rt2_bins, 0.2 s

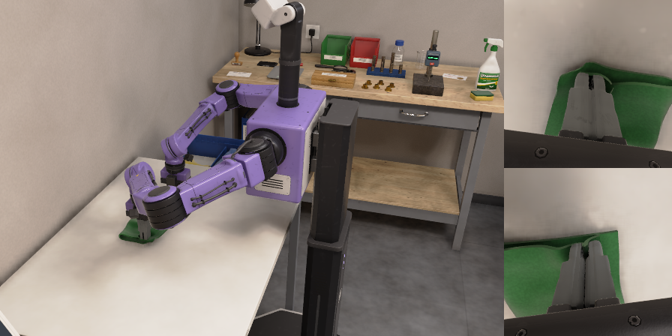R 438 -4 167, 0 0 -100, -100 -3 0, 5. L 441 232 172, 0 0 -100, 100 2 0, 3. Base. Camera -303 1505 1159, 26 -85 -46, -95 -30 2

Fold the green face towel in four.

0 127 128 128 128 128 128 236 127 128 128 128 128 128 255 128 128 128
